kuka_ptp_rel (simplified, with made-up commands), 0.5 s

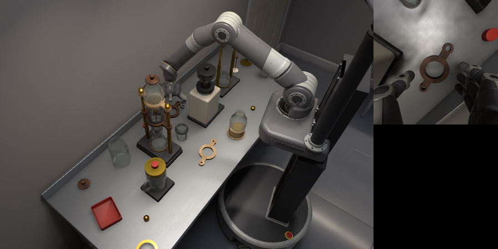R joints 0 55 -2 88 -7 42 -39, 670 -18 839, 1 1 -100, 92 39 2, 103, tips 0 -63 176, 30 62 178, 0 62 178, -30 62 178. Torso joints 832. Base. Camera 123 1011 2064, 26 -59 -77, -91 -41 1

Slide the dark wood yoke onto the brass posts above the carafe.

PTP_REL {A1 0.32, A2 4.34, A3 0.31, A4 -1.81, A5 0.72, A6 -2.94, A7 0.75}
GRIP(69.8)
SET_thumb({thumb_x 0.0, thumb_y -1.0, thumb_z 0.1})
SET_index({index_x 0.0, index_y -10.1, index_z 0.0})
SET_middle({middle_x 0.0, middle_y -10.0, middle_z 0.0})
SET_ring({ring_x 0.0, ring_y -10.2, ring_z 0.0})
